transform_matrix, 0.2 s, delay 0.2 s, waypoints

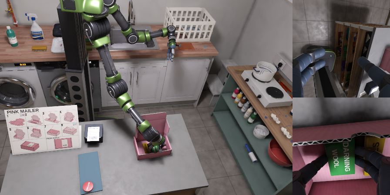R 493 -534 24, -3 12 -99, -97 -25 0, 46, tips 0 -32 145, 12 31 146, -12 31 146. L 613 212 250, 2 -44 -90, 14 -89 44, 60, tips 0 40 146, 12 -38 147, -12 -38 147. Base. Camera 306 -1389 1354, 6 71 -70, 100 0 9
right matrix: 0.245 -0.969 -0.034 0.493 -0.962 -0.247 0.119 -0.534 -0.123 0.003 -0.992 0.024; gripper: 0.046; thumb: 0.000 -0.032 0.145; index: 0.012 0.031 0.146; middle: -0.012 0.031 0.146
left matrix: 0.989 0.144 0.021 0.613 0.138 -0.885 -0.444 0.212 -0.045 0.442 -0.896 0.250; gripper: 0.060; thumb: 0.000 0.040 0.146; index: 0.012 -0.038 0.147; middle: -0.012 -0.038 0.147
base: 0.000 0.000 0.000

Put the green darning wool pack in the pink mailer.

right matrix: 0.243 -0.969 -0.033 0.494 -0.962 -0.245 0.118 -0.533 -0.122 0.003 -0.993 0.023; gripper: 0.049; thumb: 0.000 -0.034 0.145; index: 0.012 0.033 0.146; middle: -0.012 0.033 0.146
left matrix: 0.989 0.144 0.021 0.613 0.138 -0.885 -0.445 0.211 -0.045 0.443 -0.895 0.250; index: 0.012 -0.037 0.147
base: 0.000 0.000 0.001
